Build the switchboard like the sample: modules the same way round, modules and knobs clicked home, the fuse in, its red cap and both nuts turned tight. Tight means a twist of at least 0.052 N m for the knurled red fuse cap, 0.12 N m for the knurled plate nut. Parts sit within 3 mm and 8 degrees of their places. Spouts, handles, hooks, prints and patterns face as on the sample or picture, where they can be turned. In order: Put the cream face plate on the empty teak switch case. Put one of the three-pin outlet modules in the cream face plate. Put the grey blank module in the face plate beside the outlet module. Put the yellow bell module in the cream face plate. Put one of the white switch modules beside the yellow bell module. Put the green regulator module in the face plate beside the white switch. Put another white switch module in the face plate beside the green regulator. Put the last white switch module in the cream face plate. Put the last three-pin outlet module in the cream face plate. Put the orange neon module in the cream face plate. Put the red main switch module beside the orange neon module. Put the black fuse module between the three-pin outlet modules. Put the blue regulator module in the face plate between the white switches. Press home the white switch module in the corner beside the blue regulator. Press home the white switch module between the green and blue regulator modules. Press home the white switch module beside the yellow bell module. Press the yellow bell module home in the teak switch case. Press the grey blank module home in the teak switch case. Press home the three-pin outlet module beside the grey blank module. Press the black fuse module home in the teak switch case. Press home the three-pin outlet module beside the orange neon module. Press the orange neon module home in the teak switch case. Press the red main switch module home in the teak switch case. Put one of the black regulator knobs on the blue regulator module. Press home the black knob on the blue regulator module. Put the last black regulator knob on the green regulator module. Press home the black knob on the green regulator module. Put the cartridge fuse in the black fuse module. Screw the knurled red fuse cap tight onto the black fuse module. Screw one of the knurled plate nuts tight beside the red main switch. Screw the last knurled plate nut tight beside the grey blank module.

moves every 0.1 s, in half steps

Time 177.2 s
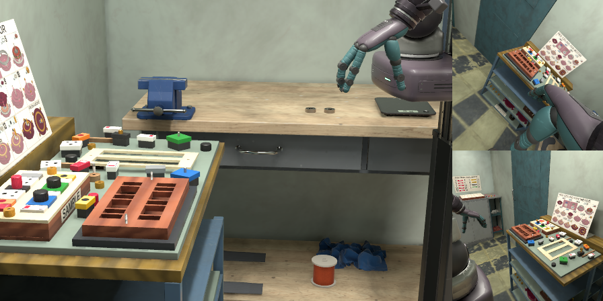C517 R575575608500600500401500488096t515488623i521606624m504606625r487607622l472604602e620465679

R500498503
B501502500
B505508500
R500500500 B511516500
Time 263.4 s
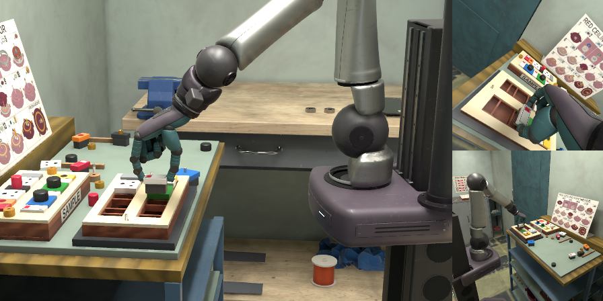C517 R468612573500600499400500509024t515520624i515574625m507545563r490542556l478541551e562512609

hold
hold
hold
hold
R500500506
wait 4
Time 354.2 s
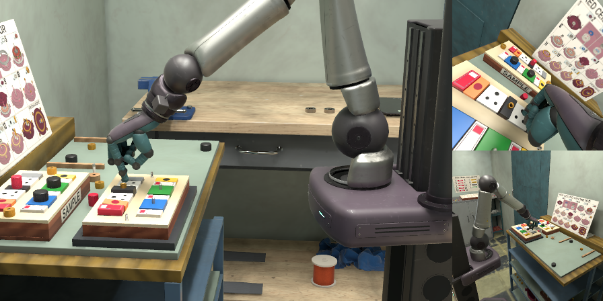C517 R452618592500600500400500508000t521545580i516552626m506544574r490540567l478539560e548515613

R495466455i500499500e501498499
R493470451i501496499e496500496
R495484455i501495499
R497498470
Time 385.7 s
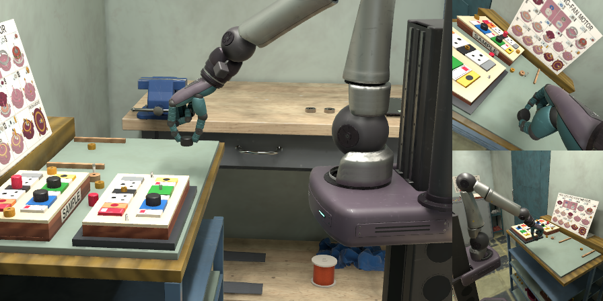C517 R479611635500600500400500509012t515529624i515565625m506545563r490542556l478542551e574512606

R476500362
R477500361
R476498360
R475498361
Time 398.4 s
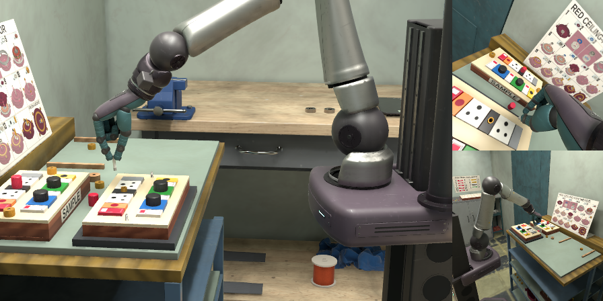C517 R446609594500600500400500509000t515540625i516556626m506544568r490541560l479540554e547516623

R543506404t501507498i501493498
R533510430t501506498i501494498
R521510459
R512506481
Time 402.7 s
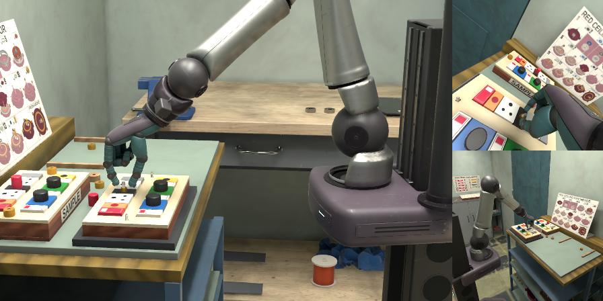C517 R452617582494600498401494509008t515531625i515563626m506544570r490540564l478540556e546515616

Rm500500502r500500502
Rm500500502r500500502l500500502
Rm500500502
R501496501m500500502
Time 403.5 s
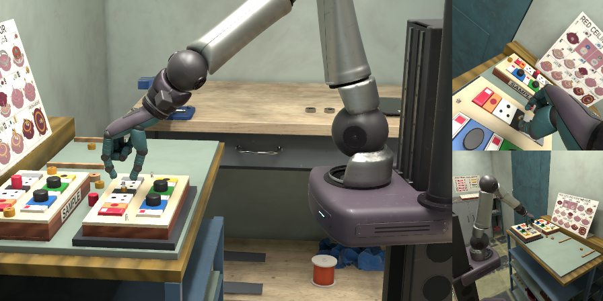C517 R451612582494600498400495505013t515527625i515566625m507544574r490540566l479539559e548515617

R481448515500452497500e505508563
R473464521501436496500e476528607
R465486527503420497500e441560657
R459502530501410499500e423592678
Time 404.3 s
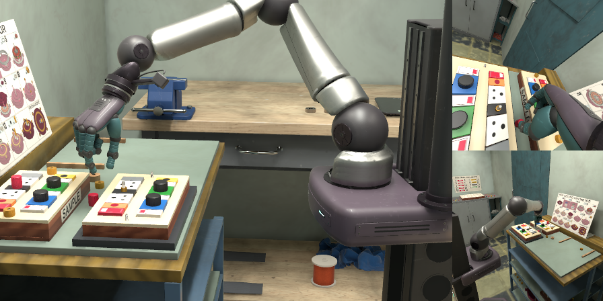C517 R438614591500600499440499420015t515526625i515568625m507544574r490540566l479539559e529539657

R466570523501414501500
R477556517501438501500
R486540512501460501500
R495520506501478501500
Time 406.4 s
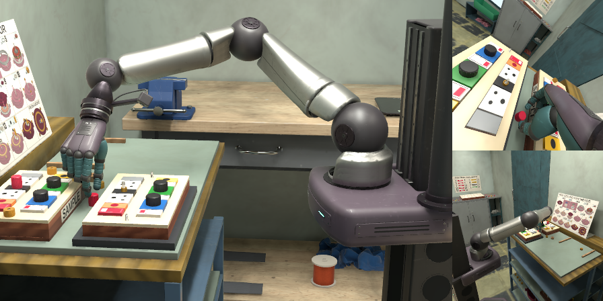C517 R434626593500600500474500403015t515526625i515568625m507544574r490540566l479539559e514560663

R503524500
R503514500t500507500i500495500
Rt499506499i500495500
Rt500504498i500496499
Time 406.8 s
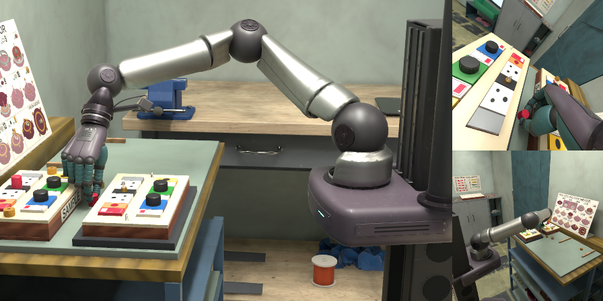C517 R434628593500600500474500403006t515533625i515564626m507544574r490540566l479539559e514561663

Rt501509497i501491497m500500498r500500498l500501498
Rt502514495i502486495m500500497r500500497l500500497
Rm500500497
Rt502514496m500500497r500500497l501500498
R501494499m500500497r500500497l501501498
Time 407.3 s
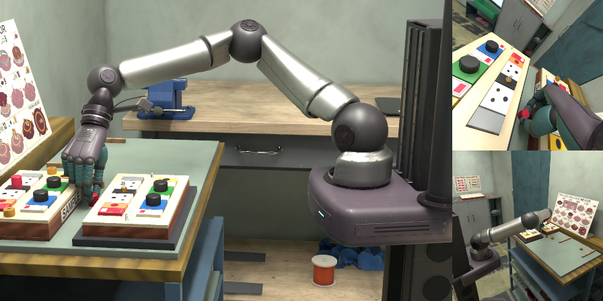C517 R434629593500600500474500403005t515534624i515563625m507544571r491540563l479539556e513561663

R501486499m500500497l501501498
R504470498500502500500m500500497r500500497l500500498
R508448497500506500500
R521430489500516500500m500500497r499500497l500500498
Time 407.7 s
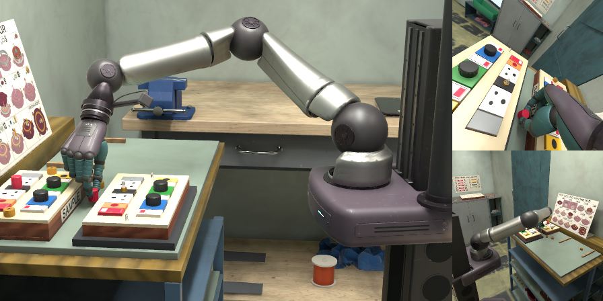C517 R434625593500600500473500404005t515534624i515563625m507544567r491540560l479540554e515559663

R537416477500528500500e552426490
R555418463500544500500m500500497r500501498l500501498e575402479
R570430453500558500500e596380460
R574454451500562500500e599378441
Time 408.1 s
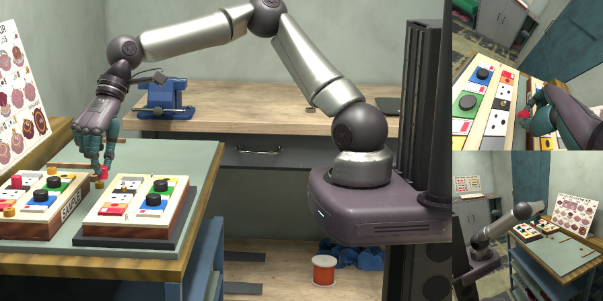C517 R442611588500600500452500412005t515534624i515563625m507544564r490540557l479541552e526543659

R566478457500556500500m500501499r499501499l500501499e586396435
R548498471499540499500
R528508484499524499500
R514510494r500502499
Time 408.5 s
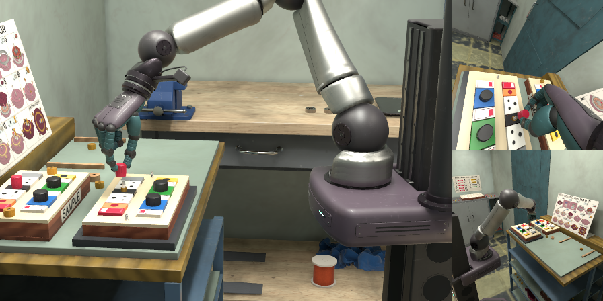C517 R451609582500600500430500428005t515534624i515563625m507545563r490541556l478542551e538529650

hold
hold
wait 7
R503500503
R503502503
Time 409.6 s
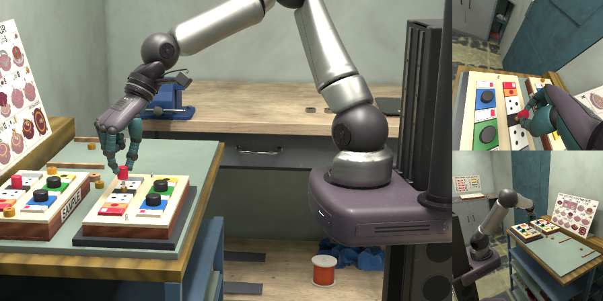C517 R451610582501600500429500429005t515534624i515563625m507545563r490543556l478542551e538529649

R503504503503500500500
R503506503
R503508503
R503510503
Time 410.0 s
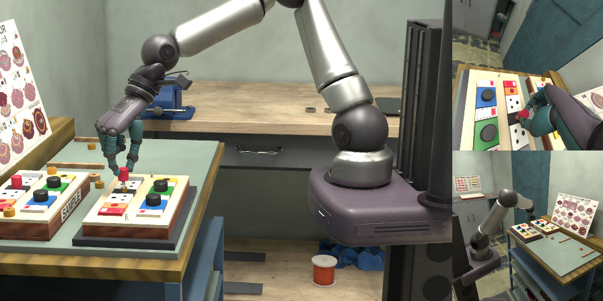C517 R451611582501600501429501429005t515534624i515563625m507545563r490543556l478542551e538529649

R501512501
R503516500
R503518500
R503516500
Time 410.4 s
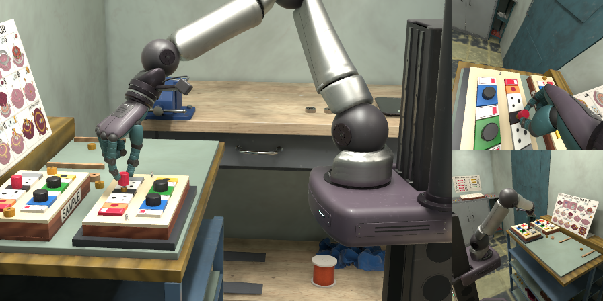C517 R452614582501600501429501429005t515534624i515563625m507545563r490543556l478542551e537529649

R503510500
hold
hold
hold
R501502501t501515495i502485495
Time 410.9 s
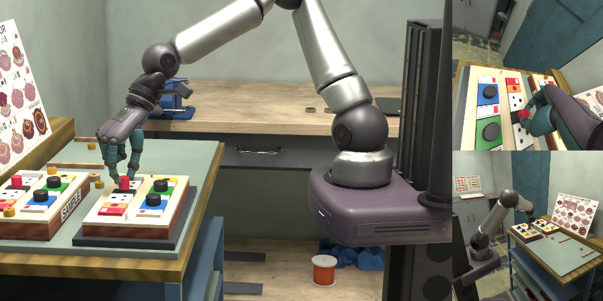C517 R452615582501600501429501429005t515534624i515563625m507545563r490543556l478542551e536529649

R501506501500504500500t502516495i503484495
R501506501500516500500
R501504499500534500500
R504502498500556500500
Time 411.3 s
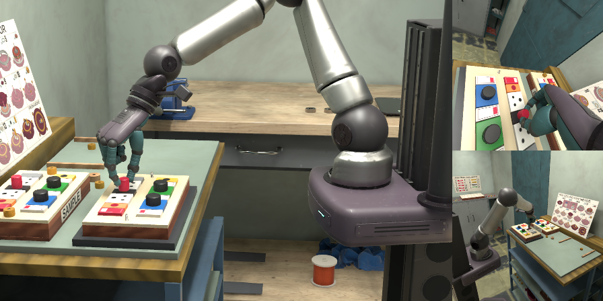C517 R451616582501600501424501435005t515534624i516563625m507545563r490543556l478542551e538527645

R503502497500572500500
R504500498500580500500
R503498500501580501500
R503498500500580503500
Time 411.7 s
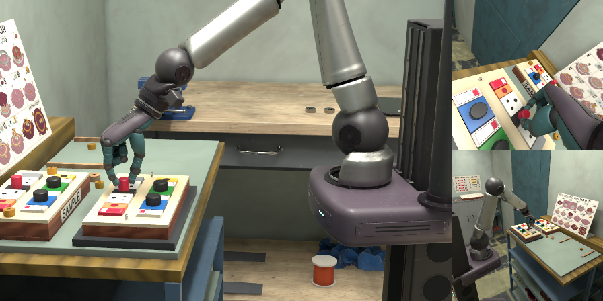C517 R452617582502600500404502473005t514534624i516562625m507545563r490543556l478542551e545516622

R503498500500584503500e515488411
R501498499500590503500
R500498500501598501500
R500498500501604501500
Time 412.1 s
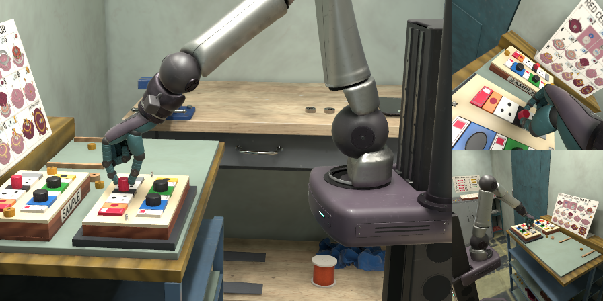C517 R452616582501600499403502524005t514534624i516562625m507545563r490543556l478542551e546515609

R500498500501598501500t505516494i502484494
R500498500501582501500
R500498500501560501500t502508498i501492498
R499496501503536500500t499500500i501500500
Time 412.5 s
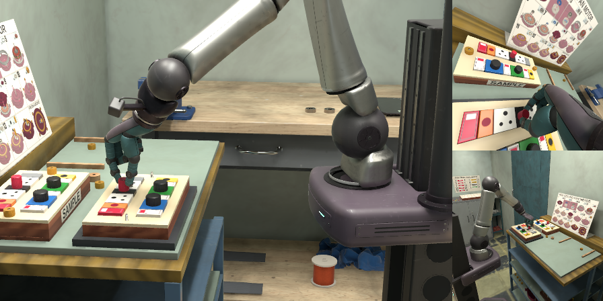C517 R452616582500600499427501568005t515533624i516562625m507545563r490543556l478542551e539517603

R494492500506510505500t499498500i500503500
R487484499512484511500t500497500i500504500
R480484501512466514500t501494500i500506500m500499503r500499502l500499501
R473486500509456511500t502495499i499503500m500499507r500497503l501497503
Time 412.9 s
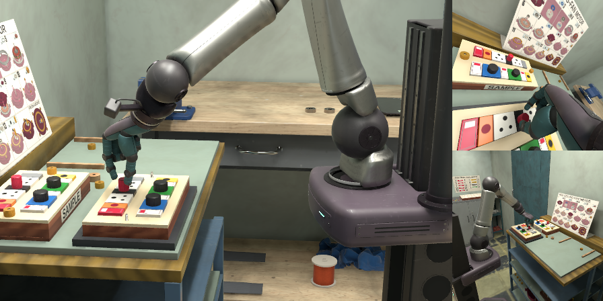C517 R449615581495600504425494566014t513526625i516567625m507545563r490543556l478541551e539517602

R472492501504454504500t502497499m499498507r500498506l500498505
R473498503501454501500t502500499i499500500m499499507r500499504
R478500507500454500500l500500502
R482500511499454501500t501503499r500501504l501500502
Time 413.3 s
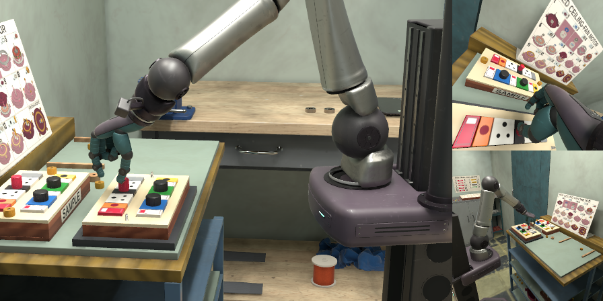C517 R444614581493600504410492543019t516522624i515568625m506543572r490540561l478539556e541517604

R489500515499452501500m500501502
R497500519500452500500t498504500
R505500518500452500500t496503500r500500502l500500502
R513500515500452500500t496501501r500499501
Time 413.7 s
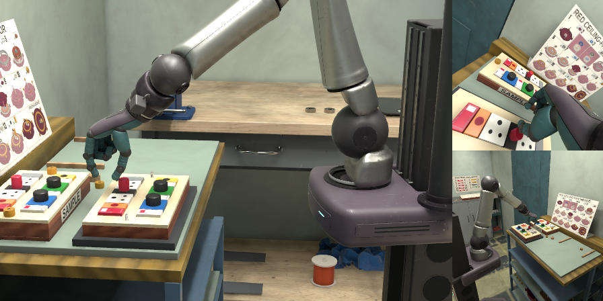C517 R443614584492600502402492517014t517527623i515568625m506543574r490541565l479539558e543516608

R519500509499454501500l500500502
R524500503499454501500t497497501
R527502497500454500500t498494501
R529502491500452500500t500493501
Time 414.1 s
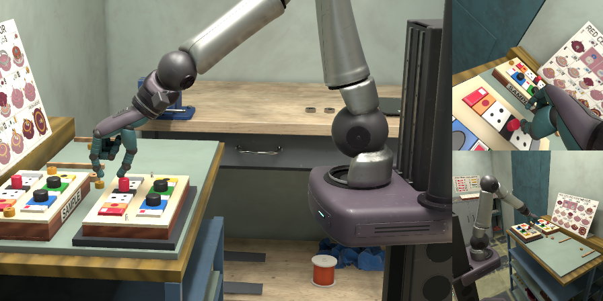C517 R446614584492600499401491489011t512530623i515568625m506544574r490540566l478539559e546515615

R529506489501454496500t501493502
R528512487504458487500t502493502e477522585
R522514488505468483500t503494501
Rt503499500
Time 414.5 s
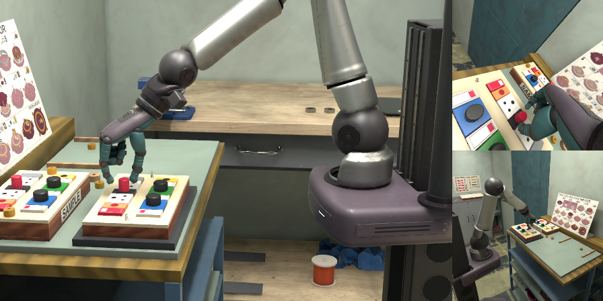C517 R451616582497600500406497465019t514522625i515568625m506544574r490540566l478539560e544518627

Rt501502499
R504500501t501503499
hold
Rt500501500
hold
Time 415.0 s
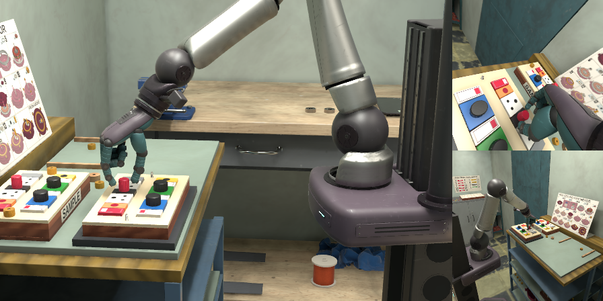C517 R451616582500600500407500462016t515525624i515568625m506544574r490540566l478539560e543519630

hold
R501500501500494500500
R503502503500486500500
R503502503500470500500
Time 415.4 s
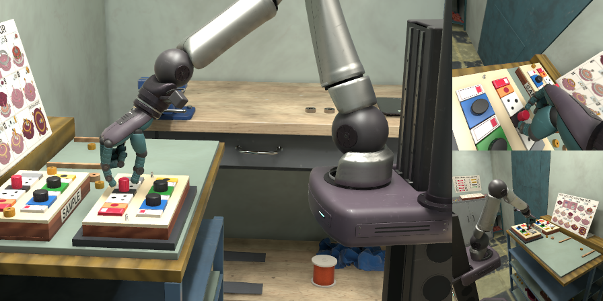C517 R451617582500600500409500458016t515525624i515568625m506544574r490540566l478539560e542519631

R501502501500454500500
R501500501500428500500
R501498501499406499500
R500494503497388500500
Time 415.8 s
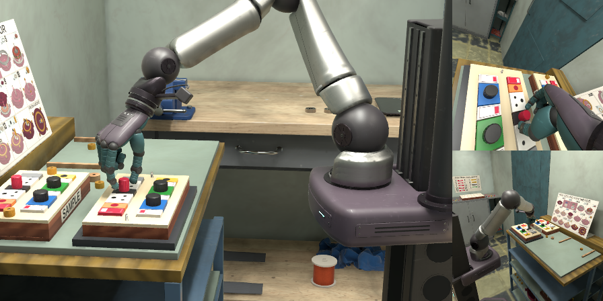C517 R451617582501600501435501424016t515525624i515568625m506544574r490540566l478539560e535531650

R499494504497382500500
R500498503499394501500
R501500501499414501500t500505500i500496500
R503500500500442500500
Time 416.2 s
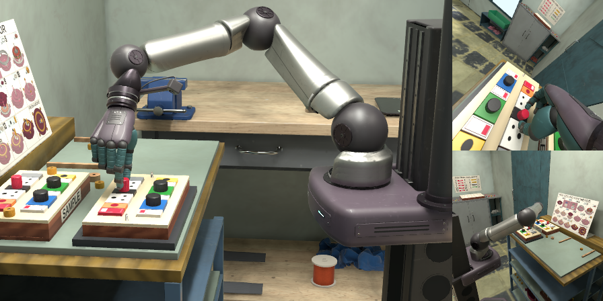C517 R451617582499600500489500401013t515527624i515567625m506544574r490540566l478539560e521554665

R504500498499464499500t500505500i500495500
R503498500500482500500t500504500i500495500
R503498500500492500500t499504500i500495500
Rt500504500i500499500
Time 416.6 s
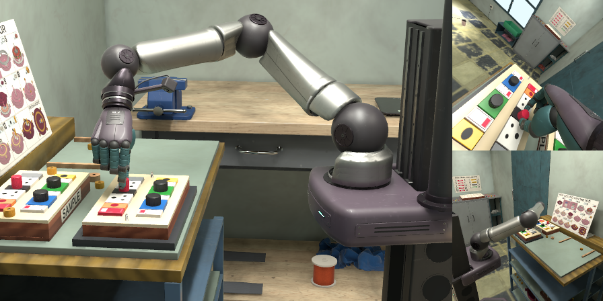C517 R451617582500600500501500400007t515531625i515564626m506544574r490540566l478539560e517558664

Rt500505498i501494498
Rt501511496i502487495m500500497r500500497l501500498
Rt501517494i503480493
R503500500500506500500t502517494m500500497r500500497l501500497e502502504
R503498500500518500500i503482494m500500497r500500497l501500497e512492505
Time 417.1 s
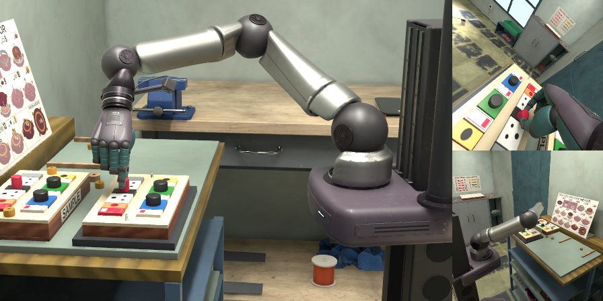C517 R451617582500600500499500400005t515533624i515561625m506544571r490540563l479539557e517558664

R504500501500536500500i503483494m500500497r500500497
R503500500500558500500m500500497r500500497l500500498
R504500501500576500500m500500497r500500497l500500498
R503502500500586500500
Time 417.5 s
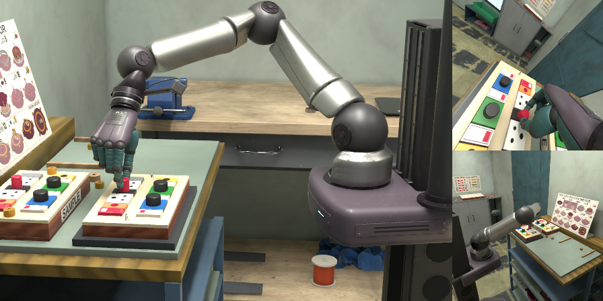C517 R451617582500600500466500406005t514533624i516561625m506544567r490540559l479539554e523551664

R503502500500590500500m500500497r500501498l500501498
R504502498500590500500
R504504498500590500500m500500497r499501498
R504504498501590501500
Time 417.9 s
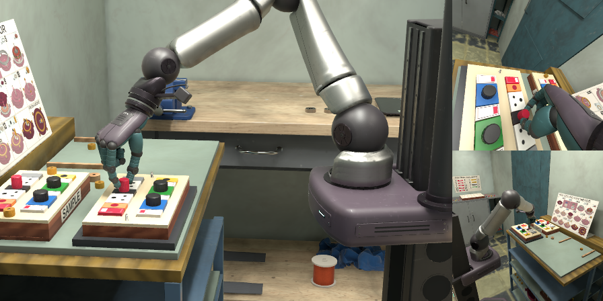C517 R451617582501600500423501436005t514533624i516561625m506544564r490541557l479540552e535531650

R504504498501590501500t504517495m500501498r499501499l500501499
R503502500500586503500e550430343
R504500501499584501500
R503500500499584501500t505517494r500502499l500501499
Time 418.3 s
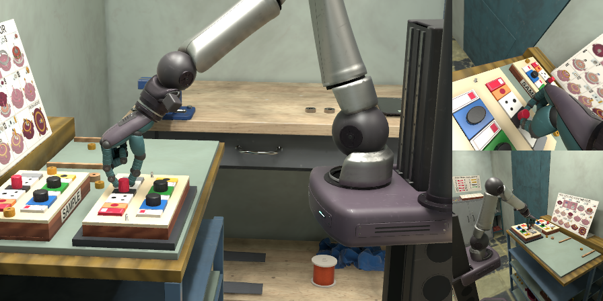C517 R451618582501600500402501481005t514533624i516561625m506545563r490542556l478541552e543517624

R503500500499586501500
R501500499500588503500
R501500499500590503500
R501500499501590501500
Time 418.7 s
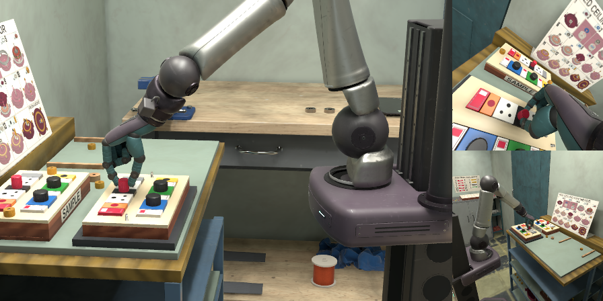C517 R451617582501600499405501531005t514533624i516561625m506545562r490543556l478542551e545515610

R501500499501590501500
R499500499501590501500
R499500499501590501500e440524465
R499500499501590501500
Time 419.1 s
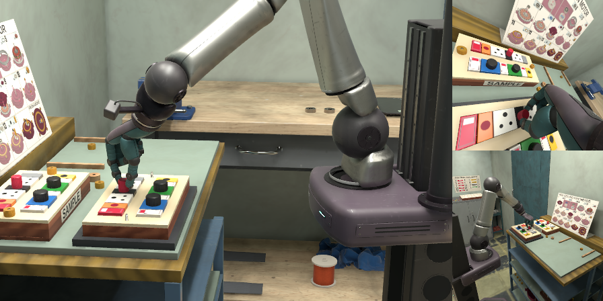C517 R452617582500600500433500575006t514532624i516561625m506545562r490543556l478542551e538518603

R499500499500590500500
R499500499500590500500t506517495i503485495
R500500500500590500500
R500502500500590500500
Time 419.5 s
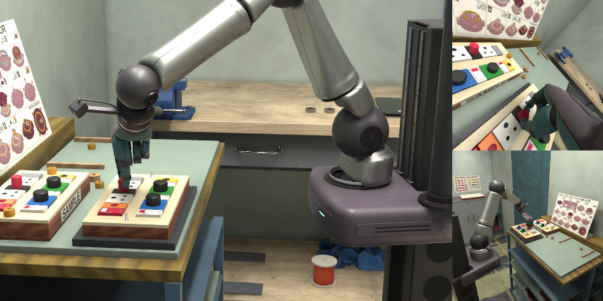C517 R452617582500600500480500598006t515532624i517561625m506545562r490543556l478542551e528523597

R499502501500590500500e438546473
R497502500500590500500
R497502503500588500500
R497502503500574500500
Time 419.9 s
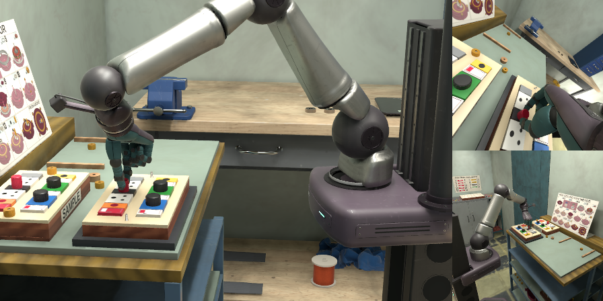C517 R452617582500600500531500595006t515533624i517561625m506545562r490543556l478542551e518530593

R497500503500558500500t504512496i501489496
R497498503500538500500t501504499i500497499
R499496504t500498500i500501500
R499496504500504500500t500496500i500503500
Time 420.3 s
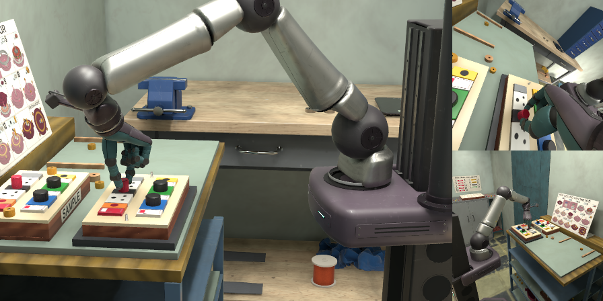C517 R451617582500600500550500587008t514531624i516563625m506545562r490543556l478542551e514534592

R502496504500490500500t501495500i501504500
R500498503500472500500
R501498501499454501500t500497500i500502500m500499503r500499502l500499501
R501498501499426501500i499501500m500499506r500496504l501497503e539464516
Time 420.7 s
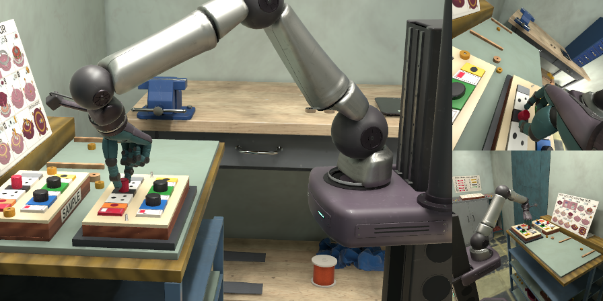C517 R451617582500600500533500594014t515527624i517567625m506544564r490543557l478541551e516532592

R503498503499402501500i498501500r500499505l500499504
R503498503500386500500m500500506r500499503l501499503
R503498503501380501500i499501500m500500502r500501505l501499505
R501498501501378501500m500500502
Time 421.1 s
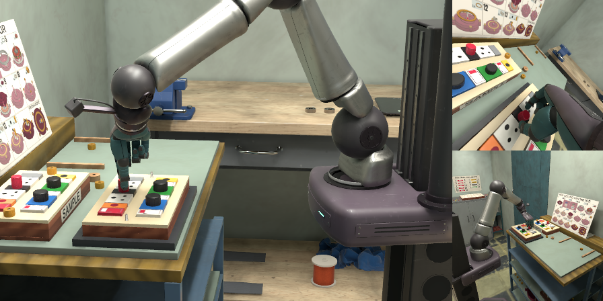C517 R451617582500600500469500595015t515526624i515568625m506544570r490541563l479539557e527524597

R503498500500378500500m500500502l500500504e578456551
R503498500500378500500r500500502l500500502
R504498501500378500500m500500502
R503498503499382501500m500500502r500499501
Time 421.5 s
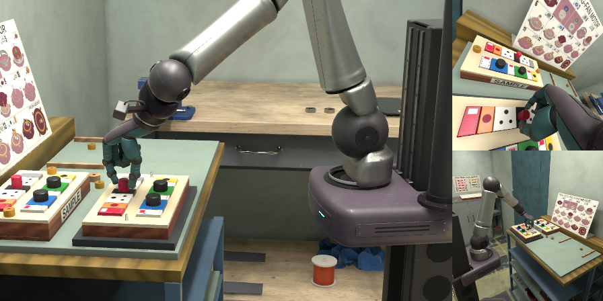C517 R451617582501600500414501550015t515526624i515568625m507544572r490541565l478539559e539517605

R503498503499388501500m500500502r500499501
R503498503499398501500
R500498503499408501500
R500498503499414501500e492512587
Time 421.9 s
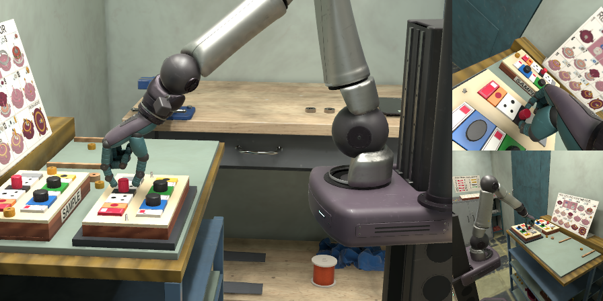C517 R452618582501600501400501493015t515526624i515568625m507543573r490540566l478539560e546515613

R497498503499418501500
R499496504497418500500
R499494504497416500500e450568668
R500494503497404500500
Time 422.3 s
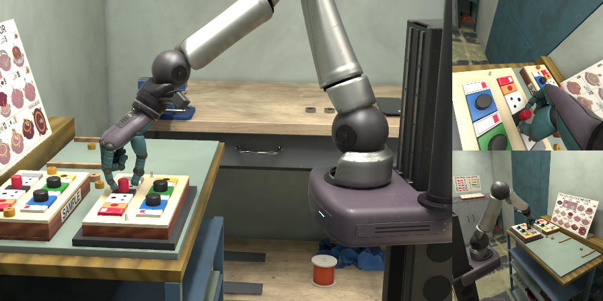C517 R452618582501600502416502446015t515526624i515568625m507543573r490540566l478539560e540521634

R499492504496392502500
R499494504496382502500
R499496504497382500500
R500498503497398500500
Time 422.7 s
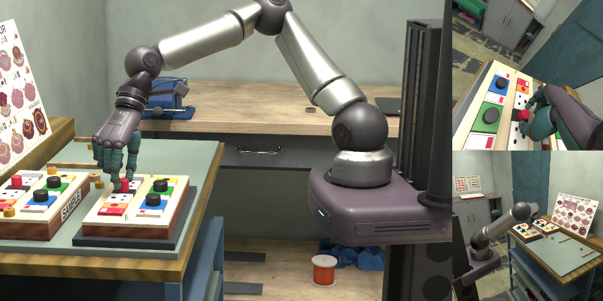C517 R451617582500600500467500406015t515526624i515568625m507544574r490540566l478539560e527545662

R503500500499418499500t500503500i500495500
R503500500500444500500
R504500498500464500500t500503501i500495500
Rt500503501i500495500
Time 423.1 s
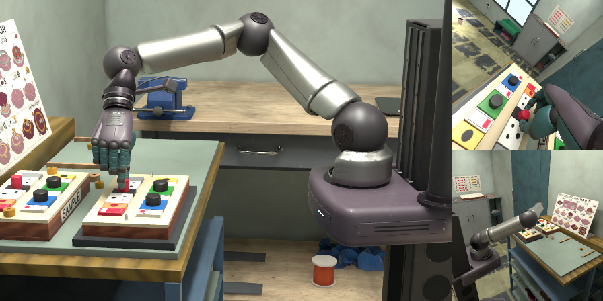C517 R451617582500600500499500400010t515529624i515564626m507544574r490540566l478539560e517557664

Rt500503500i500495500
Rt500505500i500499500
Rt500506500
Rt501503499i501494498
Rt501508497i502486496m500500499r500500498l500501498
